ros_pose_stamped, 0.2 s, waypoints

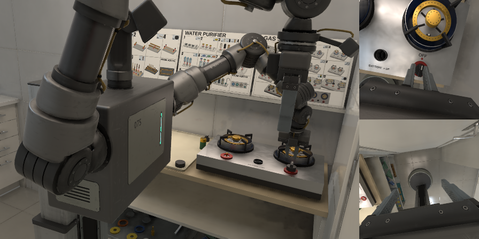R 451 -77 478, 0 0 -100, 0 -100 0, 110. L 512 549 155, 3 31 -95, 100 -9 0, 20. Base. Camera 439 -655 631, -31 90 -30, 94 34 5
right_pose: {position: {x: 0.4512, y: -0.0768, z: 0.4785}, orientation: {x: -1.000, y: 0.000, z: 0.000, w: 0.000}}
right_gripper: {position: 0.1100}
left_pose: {position: {x: 0.5116, y: 0.5488, z: 0.1554}, orientation: {x: -0.730, y: -0.665, z: -0.118, w: 0.106}}
left_gripper: {position: 0.0198}
base: {forward: 0.0000, left: 0.0000, turn_left: 0.000}

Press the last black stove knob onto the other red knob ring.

right_pose: {position: {x: 0.4500, y: -0.0766, z: 0.4790}, orientation: {x: -1.000, y: 0.000, z: 0.000, w: 0.000}}
left_pose: {position: {x: 0.4705, y: 0.5772, z: 0.1771}, orientation: {x: -0.729, y: -0.663, z: -0.126, w: 0.118}}
left_gripper: {position: 0.0228}
base: {forward: 0.0001, left: -0.0001, turn_left: 0.000}
